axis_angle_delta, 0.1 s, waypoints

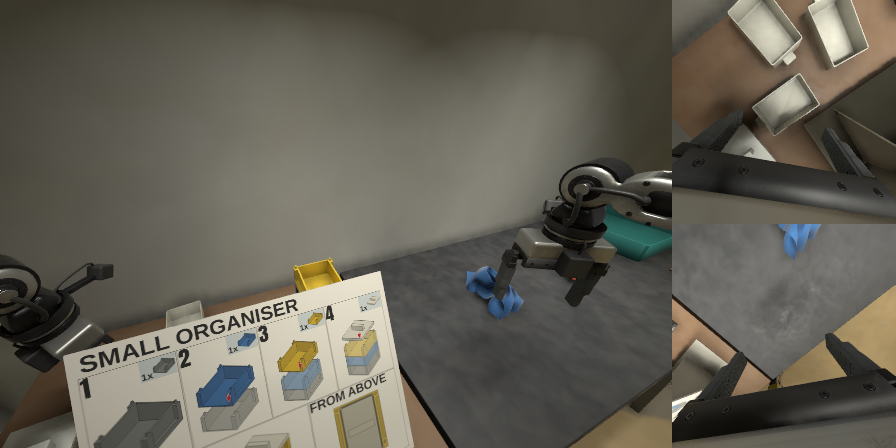R 446 -389 1067, 5 -1 -100, -22 -98 0, 110. L 438 345 984, 20 -12 -97, -50 -86 0, 110. Base. Head -5 27. Camera 131 -8 1387, 88 -7 -46, -8 -100 0

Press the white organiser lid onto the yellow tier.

right position: 0.0 0.0 0.0
left position: -2.4 3.1 -0.8; rotation: -0.07 -0.15 0.99 13.9
base: 0.0 0.0 0.0
